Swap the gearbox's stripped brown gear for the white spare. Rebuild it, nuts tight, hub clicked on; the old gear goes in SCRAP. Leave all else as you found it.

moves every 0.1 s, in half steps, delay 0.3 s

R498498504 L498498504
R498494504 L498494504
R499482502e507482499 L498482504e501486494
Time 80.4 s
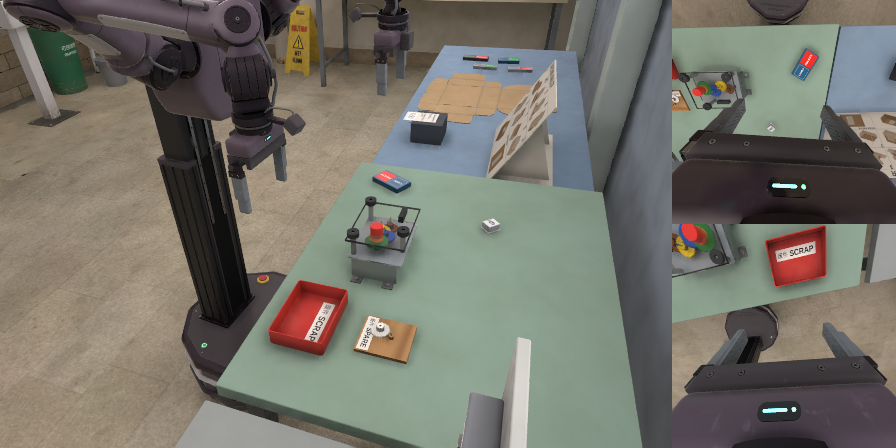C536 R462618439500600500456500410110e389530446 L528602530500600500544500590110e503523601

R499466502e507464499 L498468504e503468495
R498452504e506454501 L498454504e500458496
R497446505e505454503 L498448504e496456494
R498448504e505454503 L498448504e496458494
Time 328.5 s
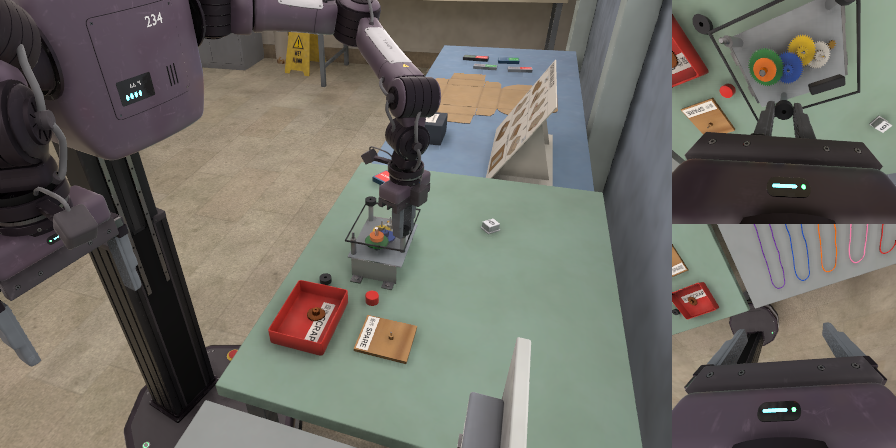C536 R431593339500600500447500415110e359505354 L529655456500600500576500565026e507561522

L497498501500616500500
L497498501500616500500
L497498501500616500500e504480488
L497498501500614500500
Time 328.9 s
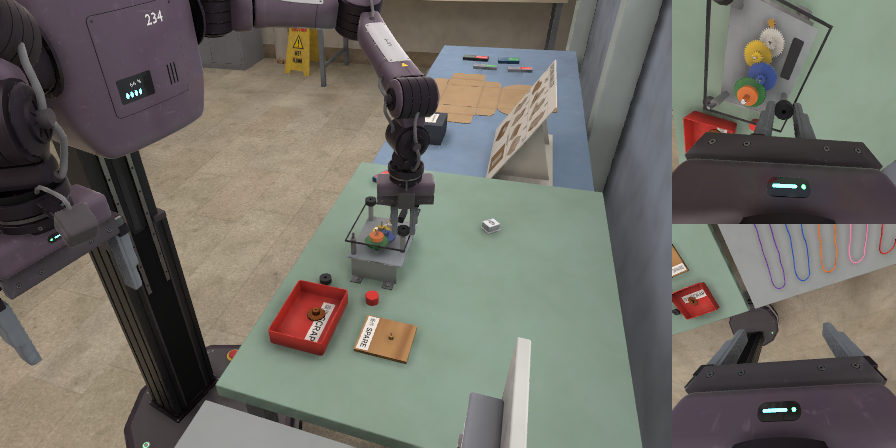C536 R431593339500600500447500415110e359505354 L529655456500600500599500483026e508557521

L497498501500614500500
L497498501500614500500e503478486
L497498501500616500500
L497498501500616500500
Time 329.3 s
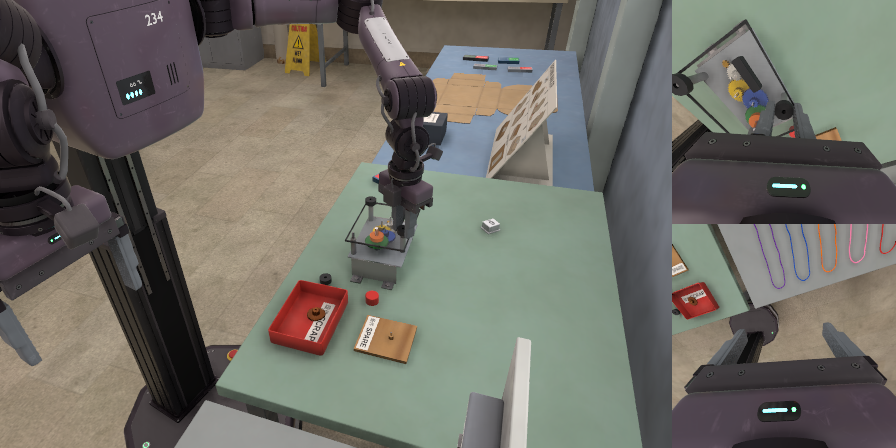C536 R431593339500600500447500415110e359505354 L529655456500600500550500414026e509553520

L497498501500614500500
L497498501500614500500e502476483
L497498501500616500500
L497498501500616500500
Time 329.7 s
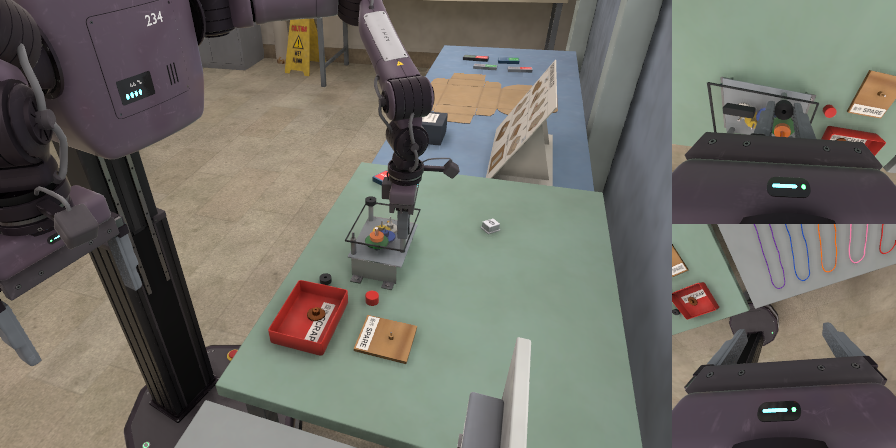C536 R431593339500600500447500415110e359505354 L529655456500600500466500406026e509549518

L497498501500616500500e501492489
L497498501500616500500e501506498
L497498501500614500500
L499498502500606500510e501506498
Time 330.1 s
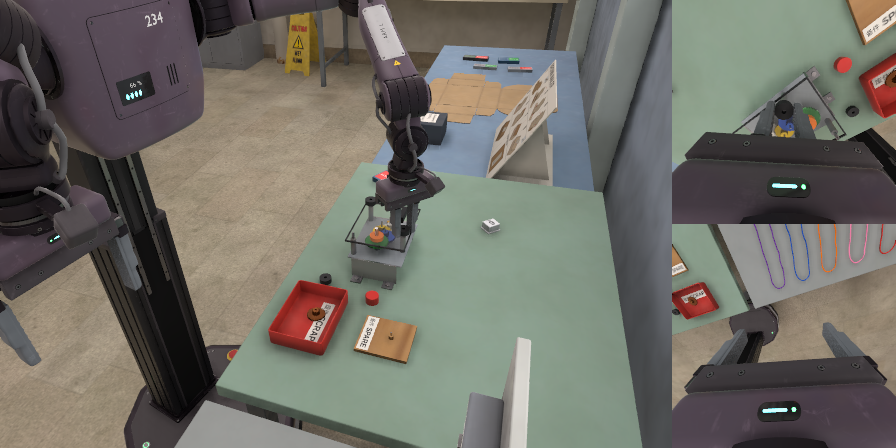C536 R431593339500600500447500415110e359505354 L529655456500600500406500465026e509544515

L499498502500566500508
L499498502500524500500
hold
hold
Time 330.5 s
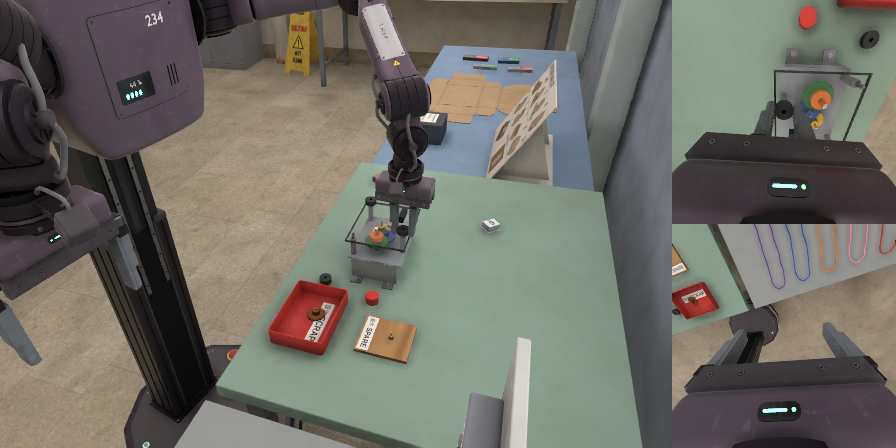C536 R431593339500600500447500415110e359505354 L529655456500600500412500547026e509544516

hold
L498500504500492500500
L498500504500452500500
L499498502500408500500
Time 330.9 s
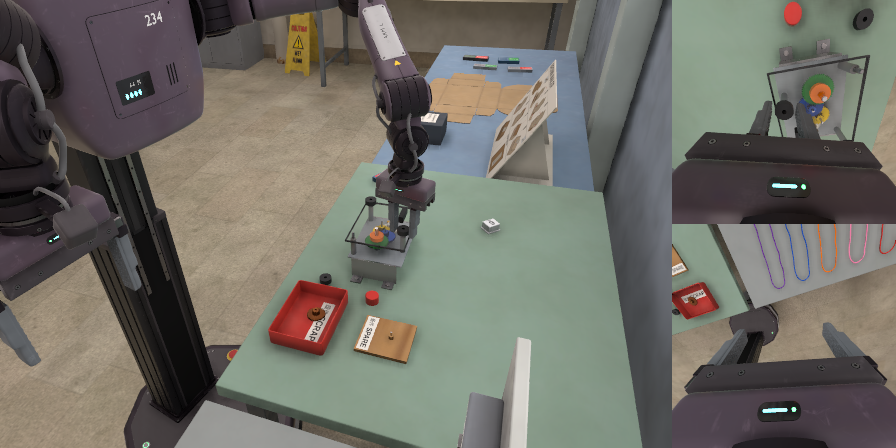C536 R431593339500600500447500415110e359505354 L529655456500600500418500557034e509544516

L499498502500388500500
L499500502500386500500
L499500502500386500500
L496498503500384500500
